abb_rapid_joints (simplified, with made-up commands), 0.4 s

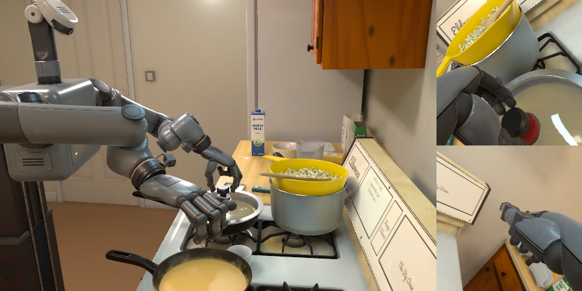R joints 110 121 -115 127 -143 62 -96, 504 -468 1164, 31 -26 -91, 71 -58 41, 0, tips 66 95 79, 27 81 104, 6 85 110, -16 79 105. L joints 45 42 -60 123 23 -94 80, 524 42 1054, 0 0 -100, -100 -7 0, 44, tips 17 -16 123, 26 -77 125, 6 -77 124, -13 -40 66. Torso joints 770. Base. Camera 568 -1065 1507, -5 96 -28, 100 4 -3
T_ROB_R: MoveAbsJ [110.0,120.7,-115.1,126.7,-143.1,61.6,-96.0], v10, fine, tool0;
T_ROB_R: g_MoveTo 0.0;
T_ROB_R: Set_thumb [66.3,95.0,79.1];
T_ROB_R: Set_index [27.2,81.0,104.3];
T_ROB_R: Set_middle [5.6,84.7,110.4];
T_ROB_R: Set_ring [-15.8,78.8,105.0];
T_ROB_L: MoveAbsJ [45.0,41.8,-59.7,122.9,23.5,-93.6,80.2], v10, fine, tool0;
T_ROB_L: g_MoveTo 44.3;
T_ROB_L: Set_thumb [16.6,-16.0,123.4];
T_ROB_L: Set_index [26.3,-76.8,125.0];
T_ROB_L: Set_middle [5.6,-76.9,124.2];
T_ROB_L: Set_ring [-13.1,-40.1,66.2];
Set_torso [769.9];
Set_base [0.0,0.0,0.0];

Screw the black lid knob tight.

T_ROB_R: Set_thumb [66.2,95.0,79.1];
T_ROB_R: Set_index [27.5,81.1,104.4];
T_ROB_R: Set_middle [5.6,84.9,110.4];
T_ROB_R: Set_ring [-16.2,79.0,105.0];
T_ROB_L: MoveAbsJ [44.9,42.1,-59.6,123.0,23.7,-92.8,79.3], v10, fine, tool0;
T_ROB_L: g_MoveTo 31.5;
T_ROB_L: Set_thumb [16.6,-21.8,123.4];
T_ROB_L: Set_index [25.3,-70.8,124.0];
T_ROB_L: Set_middle [5.6,-72.9,124.3];
T_ROB_L: Set_ring [-13.4,-40.8,65.5];
